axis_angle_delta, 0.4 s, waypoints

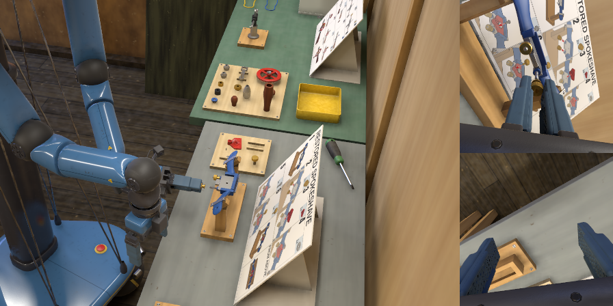R 613 -210 132, 0 0 -100, 0 100 0, 94. L 587 46 103, 95 32 0, 16 -47 87, 15. Base. Camera 1166 -887 1157, -35 68 -65, 87 49 4

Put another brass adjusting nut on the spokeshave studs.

right position: 0.0 0.0 0.0
left position: 0.3 0.2 0.0; rotation: 0.19 0.76 0.62 0.1; gripper: 0.9
base: 0.0 0.0 0.0
